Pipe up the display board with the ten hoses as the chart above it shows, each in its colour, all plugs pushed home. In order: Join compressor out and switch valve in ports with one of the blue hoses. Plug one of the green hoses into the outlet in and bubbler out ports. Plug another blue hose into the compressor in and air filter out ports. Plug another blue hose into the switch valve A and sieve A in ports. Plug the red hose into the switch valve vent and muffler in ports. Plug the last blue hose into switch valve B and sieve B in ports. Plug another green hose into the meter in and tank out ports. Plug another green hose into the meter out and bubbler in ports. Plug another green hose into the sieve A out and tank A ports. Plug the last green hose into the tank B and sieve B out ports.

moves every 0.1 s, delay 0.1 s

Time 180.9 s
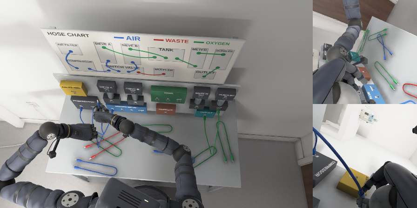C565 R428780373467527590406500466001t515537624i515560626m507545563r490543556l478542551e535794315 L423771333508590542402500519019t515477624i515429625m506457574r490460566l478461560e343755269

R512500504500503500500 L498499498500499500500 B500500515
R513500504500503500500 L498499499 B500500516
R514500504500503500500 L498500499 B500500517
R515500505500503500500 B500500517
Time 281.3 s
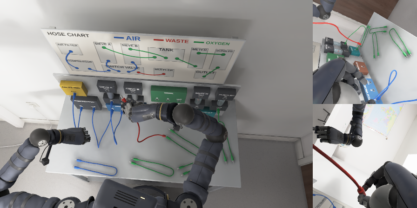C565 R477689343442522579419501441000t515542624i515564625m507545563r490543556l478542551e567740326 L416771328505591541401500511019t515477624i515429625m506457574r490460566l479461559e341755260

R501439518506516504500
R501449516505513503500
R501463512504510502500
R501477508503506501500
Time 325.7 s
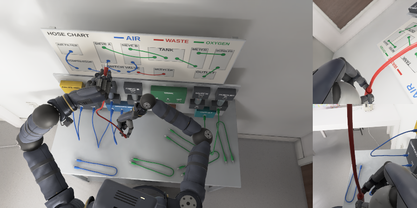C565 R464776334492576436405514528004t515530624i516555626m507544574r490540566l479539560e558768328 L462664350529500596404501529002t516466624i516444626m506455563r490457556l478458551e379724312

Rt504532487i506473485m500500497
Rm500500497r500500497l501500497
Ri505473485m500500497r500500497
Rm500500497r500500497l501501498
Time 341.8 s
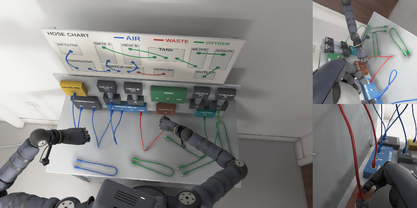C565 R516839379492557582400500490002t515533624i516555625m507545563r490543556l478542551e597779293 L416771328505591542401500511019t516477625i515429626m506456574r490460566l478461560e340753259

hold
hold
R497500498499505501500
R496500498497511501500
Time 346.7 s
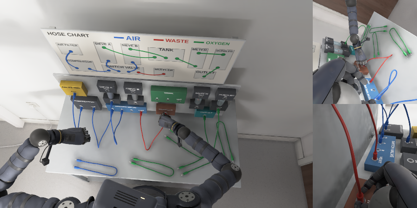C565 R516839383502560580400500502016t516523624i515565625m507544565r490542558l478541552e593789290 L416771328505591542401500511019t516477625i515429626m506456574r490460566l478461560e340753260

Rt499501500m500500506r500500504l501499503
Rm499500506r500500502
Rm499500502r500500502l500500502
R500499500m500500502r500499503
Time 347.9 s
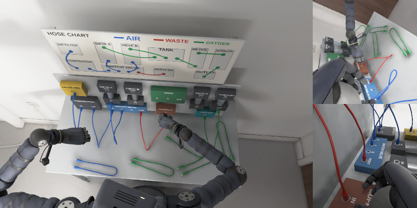C565 R518825375501561579400500502019t515523624i515570626m507543574r490540566l478540559e601781285 L416771328505591542401500511019t516477625i515429626m506456574r490460566l478461560e340753260

R511452468491495500500
R511449465488494500500
R510447463485493499500
R510447462484492499500
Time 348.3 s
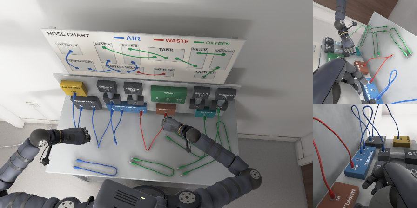C565 R522807363497570572400500496019t515523624i515570626m507543574r490540566l478540559e608767281 L416771328505591542401500511019t516477625i515429626m506456574r490460566l478461560e340753260

R509446461484491499500
R509447462485491498500
R508452466486492498500
R507460472488494498500
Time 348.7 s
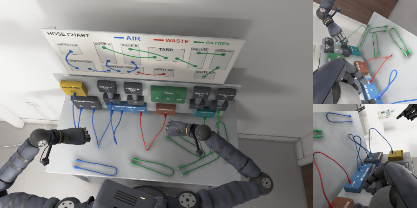C565 R526785345491584554401500484019t515523624i515570626m507543574r490540566l478540559e612755275 L416771328505591542401500511019t516477625i515429626m506456574r490460566l478461560e340753260

R505471481491496499500
R504481488494497499500
R502490494496498500500
hold
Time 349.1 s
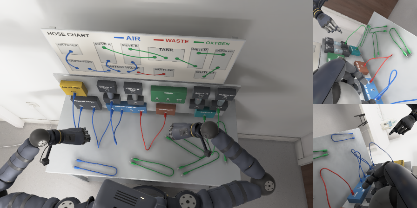C565 R528771335490590542403500477019t515523624i515570626m507543574r490540566l478540559e613752276 L416771328505591542401500511019t516477625i515429626m506456574r490460566l478461560e340753260

hold
hold
hold
B500500501
B500500511
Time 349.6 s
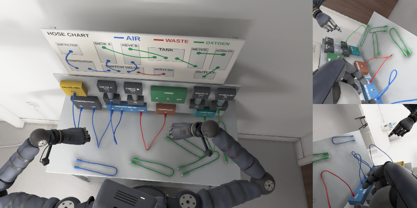C565 R528771335490591541403499477019t515523624i515570626m507543574r490540566l478540559e612752276 L416771328505591542401500511019t516477625i515429626m506456574r490460566l478461560e340753259

B500500527
R498500500 B500500541
R497500500500500499500 L497500499 B500500543
B500500533
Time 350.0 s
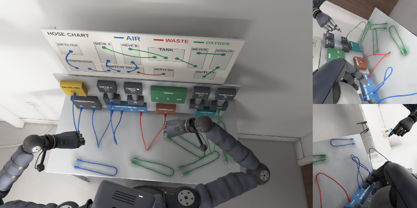C565 R517771340486591539406500467019t515523624i515570626m507543574r490540566l478540559e607752290 L406771321500591542400500501019t516477625i515429626m506456574r490460566l478461560e338753245

hold
R503500500 L503500501
hold
hold
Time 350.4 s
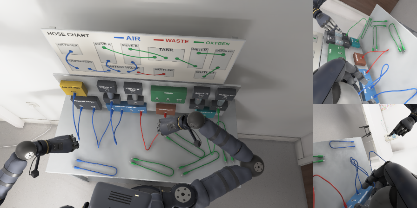C565 R515771340485591539406500465019t515523624i515570626m507543574r490540566l478540559e605752293 L404771319499591542400500498019t516477625i515429626m506456574r490460566l478461560e338753242

hold
L498500499
hold
hold
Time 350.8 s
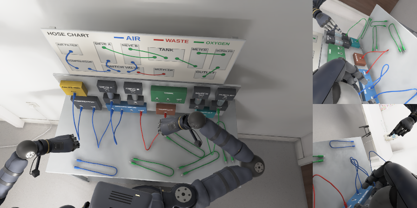C565 R514771340485591539406500465019t515523624i515570626m507543574r490540566l478540559e605752293 L404771319499591542400500498019t516477625i515429626m506456574r490460566l478461560e338753242

hold
R501500500
L499502500500499500500t500499500i500501500
L497508502500496501500t500491498i501508498m500500499r500500499l501500499
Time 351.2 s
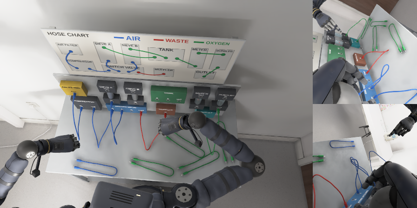C565 R515771340485591539406500465019t515523624i515570626m507543574r490540566l478540559e606752293 L404771320499591542400500498019t516477625i515429626m506456574r490460566l478461560e338753242

L495517505499492503500t500497500i500503500m500500501r500499500l501500500
R500500500 L492530510498486506500t500491498i501508498m500500499r500500499l500500499
L489543514498479509500t499502500i499498500m500500501r500500501l500501500
L486553517499473510500i499498501
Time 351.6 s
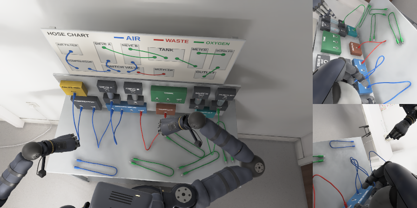C565 R515771340485591539406500465019t515523624i515570626m507543574r490540566l478540559e606752293 L401781323487591539402493482008t516469623i516436624m506456573r490460566l479461559e338754241

L485559517500470510500t500505501l500500501
L485561514502468509500t500502501
L485560511505468509500
L487559507508471511500
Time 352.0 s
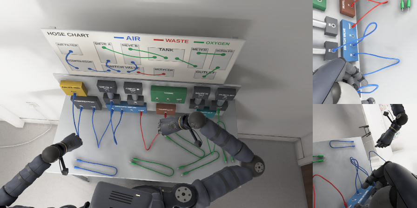C565 R515771340485591539406500465019t515523624i515570626m507543574r490540566l478540559e605752293 L393806329459587527421481441014t515474624i515432626m507456574r490460567l479461560e339761245

L491558502510473512500
L495556495513476513500
L497555489516478513500
L500550482517479512500e522546499
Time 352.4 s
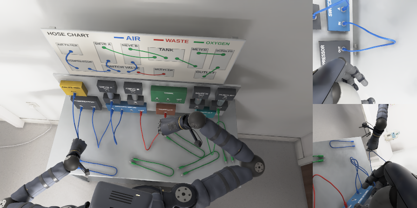C565 R515771341485591539406500465019t515523624i515570626m507543574r490540566l478540559e605752293 L388833328434573519457483411014t515474625i515433626m507456574r490460567l479461560e346782249

L503544476516481511500
L504533477514485509500
L504521480510489506500
L502511488506494504500
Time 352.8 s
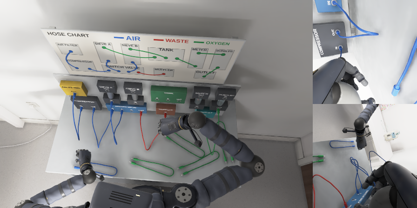C565 R515771340485591539406500465019t515523624i515570626m507543574r490540566l478540559e605752293 L389847318422560515479498402014t515474625i515433626m507456574r490460567l479461560e355797247

L501505495
L500501499
L500500500500500500500
hold
L499503501
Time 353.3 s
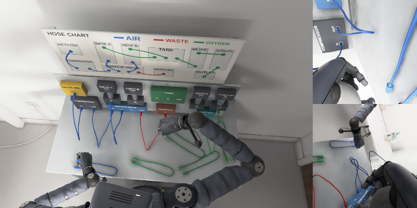C565 R515771340485591539406500465019t515523624i515570626m507543574r490540566l478540559e605752293 L389848317420559515481500402014t515474625i515433626m507456574r490460567l479461560e356798246

L498508502
L496515503
L495521503
L496523503500500499500
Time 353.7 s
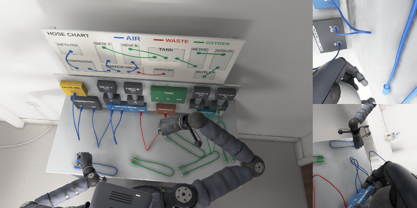C565 R515771340485591539406500465019t515523624i515570626m507543574r490540566l478540559e605752293 L388851318420558515481500402014t515474625i515433626m507456574r490460567l479461560e356799246

L498520502
L499514501
L499508500
L500504500
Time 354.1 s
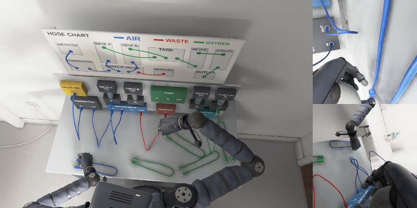C565 R515771340485591539406500465019t515523624i515570626m507543574r490540566l478540559e605752293 L387860319421559515481500402014t515474625i515433626m507456574r490460567l479461560e358801246

hold
hold
L500500499t500498500i500502500
L499502498500499500500t500494500i500507500
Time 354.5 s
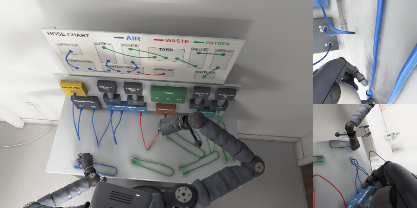C565 R515771340485591539406500465019t515523624i515570626m507543574r490540566l478540559e605752293 L387861319421559515481500402014t515474625i515433626m507456574r490460567l479461560e358802246

L499503497
Lt501494500i501508500
L499503498t501495500i501510499
Lt501495500i502511499
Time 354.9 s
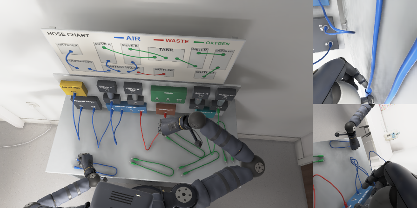C565 R515771340485591539406500465019t515523624i515570626m507543574r490540566l478540559e605752293 L387861318421559515482501402005t514467625i515438627m507456574r490460567l479461560e358802245

L499503498t501494500i502511499
Lt501494498i502511497r500500499
Lt502483493i504522491m500500497r500500497l500500498
L499500498t504472487i507532484l501500497
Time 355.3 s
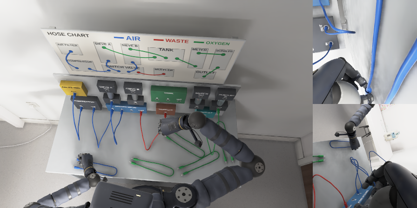C565 R515771340485591539406500465019t515523624i515570626m507543574r490540566l478540559e605752293 L387861318421559515482501402002t515465625i515440627m506456574r490460566l478461560e358802245

L499495498t504470486i507534482m500500497r500500497e497496503
L499486499i507533483m500500497r500500497l501499497
L500477500t503477491i505525489m500500497r500500497
L500467500500500501500t502485495i503517494m500500497r500500497l500500498
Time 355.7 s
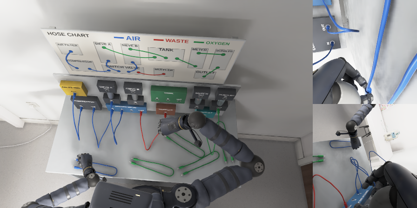C565 R515771340485591539406500465019t515523624i515570626m507543574r490540566l478540559e605752293 L387855318421559515482500402000t515465624i516442626m507456569r490460561l479460556e356799246

L500458501500500502500i503516494m500500497r500500497l500500498
L501451505501500503500t502485495i503517494m500500497l500500498
L503447511502501504500t502484494i503519493m500500497r500499497l500499498e496490514
L506446521503502506500t503481493i504522491m500500497l500499498e500494523
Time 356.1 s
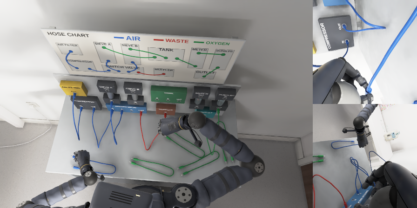C565 R515771340485591539406500465019t515523624i515570626m507543574r490540566l478540559e605752293 L387838319419557516481501402001t515465624i516442627m507456566r490460559l479460553e354796246

L509447530504503507500t502482494i503520492m500500497l500499498e506498530
L512448538505503508500t502485495i503517494m500499498r499499499e510500536
L513449544507504508500l500499499e513498539
L513449545507505508500r500499499e513495539
